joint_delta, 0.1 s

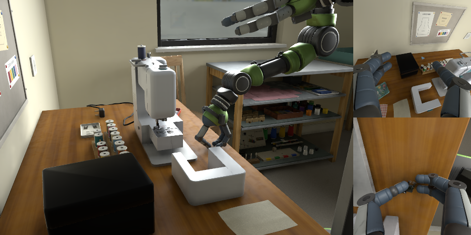R joints -12 -9 85 4 -33 172, 450 -140 1, 4 -1 -100, -96 -29 -4, 13, tips 0 -16 129, 12 14 131, -12 15 131. L joints 16 -15 137 64 -78 51, 520 190 420, 93 -13 -34, -14 -99 0, 86, tips 0 52 146, 12 -51 146, -12 -51 146. Torso joints 728. Base. Camera 721 726 433, -16 -93 -34, -99 17 0

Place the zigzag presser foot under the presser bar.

R501501494502505497501t500500500i500500500 L500500500500500500499t500500500i500500500m500500500 B500500500
